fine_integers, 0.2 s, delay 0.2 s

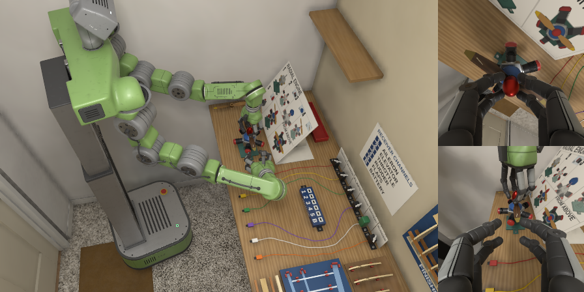R 517 -306 1001, 20 86 -47, 97 -23 0, 30, tips 18 -23 147, 18 23 147, -18 23 147, -18 -23 147. L 575 -146 973, 0 0 -100, 36 -93 0, 20, tips 18 18 147, 18 -18 146, -18 -19 146, -18 18 146. Base. Camera 51 -987 2195, 24 54 -81, 91 -41 -1
51688,-30588,100119,-17672,-13968,-10632,2990,1844,-2295,14679,1842,2295,14665,-1842,2295,14666,-1842,-2298,14667,57475,-14628,97264,-30868,-5799,60,1993,1845,1801,14653,1842,-1791,14630,-1842,-1856,14642,-1842,1795,14635,0,0,0

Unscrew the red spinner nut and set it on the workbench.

51669,-30588,100130,-17674,-13969,-10636,3022,1843,-2299,14678,1842,2322,14673,-1842,2323,14673,-1842,-2321,14674,57412,-14590,97275,-30347,8224,-46,1177,1845,1301,14653,1842,-1391,14630,-1842,-1357,14642,-1842,1395,14635,0,0,0
